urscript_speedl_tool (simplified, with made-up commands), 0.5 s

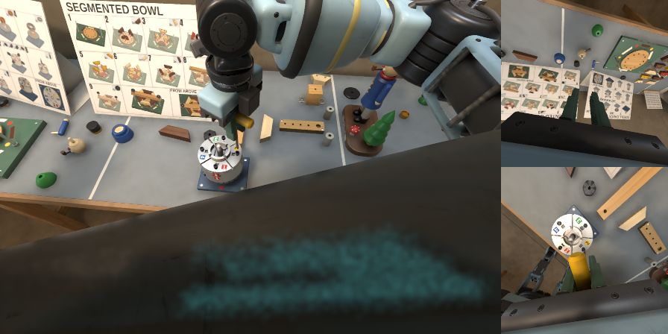R -30 348 289, 0 100 -1, 58 0 82, 18. L -476 227 244, -14 82 56, -98 -19 4, 21. Base. Head -15 60. Camera 542, 0 87 50, 100 0 0

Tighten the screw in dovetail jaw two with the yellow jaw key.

right: speedl(in_tool([-0.001, -0.005, 0.024, 0.00, 0.00, 0.10]), a=5)
right: rq_move(255)
left: speedl(in_tool([0.000, 0.000, 0.000, 0.00, 0.00, 0.00]), a=5)
left: rq_move(205)
set_base([0.000, 0.000, 0.000])
set_head([0.00, 0.00])
